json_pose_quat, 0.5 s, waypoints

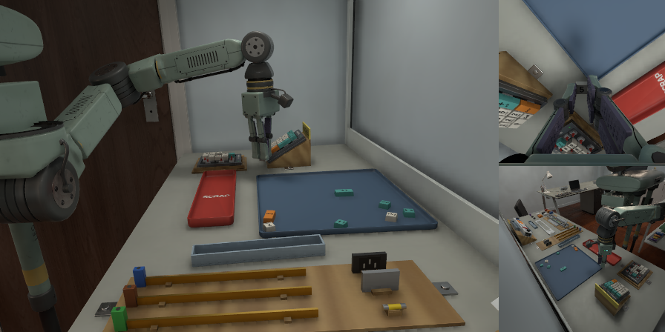R 645 264 71, 1 0 -100, -69 -72 -1, 16. Base. Camera 561 -579 288, 5 96 -29, 100 -7 -6
{"arm": {"position": [0.645, 0.264, 0.071], "rotation": [0.002, -0.929, 0.371, -0.003], "gripper": 0.016}, "base": [0.000, 0.000, 0.000]}

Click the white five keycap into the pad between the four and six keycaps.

{"arm": {"position": [0.551, 0.368, 0.068], "rotation": [0.001, -0.994, 0.114, 0.000], "gripper": 0.000}}
